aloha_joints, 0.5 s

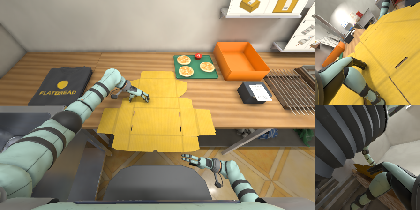R joints -13 19 -10 72 153 -98 -98, 222 -152 746, 23 82 -52, 14 50 85, 81, tips 13 -10 103, 18 89 104, 3 90 105. L joints 49 22 -32 52 104 -85 -51, 536 107 832, 1 -4 -100, -1 100 -4, 81, tips 13 13 102, 18 -89 104, 4 -89 105. Torso joints 309. Base. Head 0 52. Camera 94 -1 1427, 57 0 -82, 0 -100 0
[0.863, 0.383, -0.567, 0.901, 1.818, -1.479, -0.892, 1.00, 0.013, 0.013, 0.102, 0.018, -0.089, 0.104, 0.004, -0.089, 0.105, -0.225, 0.339, -0.172, 1.254, 2.676, -1.710, -1.711, 1.00, 0.013, -0.010, 0.103, 0.018, 0.089, 0.104, 0.003, 0.090, 0.105, 0.309, 0.000, 0.000, 0.000, -0.002, 0.906]

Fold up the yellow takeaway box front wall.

[0.862, 0.369, -0.563, 0.859, 1.818, -1.470, -0.926, 0.92, 0.013, 0.006, 0.104, 0.018, -0.089, 0.104, 0.004, -0.091, 0.107, -0.113, 0.223, -0.238, 1.232, 2.519, -1.524, -1.736, 1.00, 0.013, -0.011, 0.103, 0.018, 0.089, 0.104, 0.003, 0.090, 0.105, 0.308, 0.000, 0.000, 0.000, -0.002, 0.906]
